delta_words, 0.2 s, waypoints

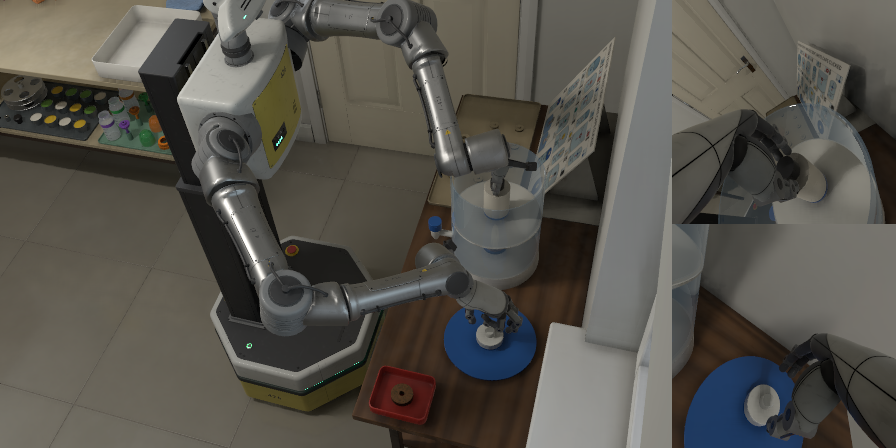R 147 1532 958, 2 100 0, 95 -2 -32, 65, tips 12 10 134, 25 91 135, 7 92 136, -11 44 72. L 189 1345 1209, 0 100 0, -19 0 -98, 36, tips 14 -24 135, 25 -76 136, 7 -77 136, -11 -44 71. Base. Camera 2382, -10 76 64, 99 13 0

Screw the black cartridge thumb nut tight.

R right 0 open 1t500499500i500500500m500501500r500500500 L up 1 away 1 tipaway 0 close 9t501495500i500505500m500506500r500500499 B500500500
